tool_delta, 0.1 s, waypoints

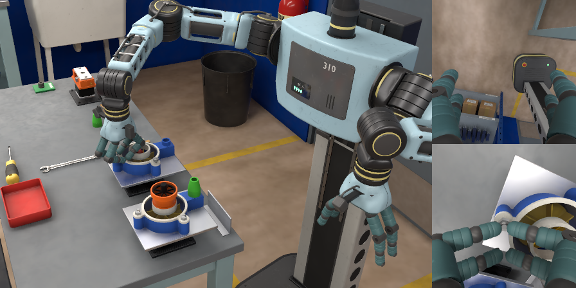R -221 738 1053, 0 100 0, 65 0 76, 5, tips 19 -10 109, 19 11 109, -19 9 109, -19 -9 109. L 281 636 691, 0 100 0, -64 0 77, 112, tips 19 66 131, 19 -66 131, -19 -66 131, -19 66 131. Base. Camera 1682, 2 54 84, 100 -3 0

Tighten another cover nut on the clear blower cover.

R502492502500500548501t500500499i500499499m500496500r500504500 L500501500 B501500500
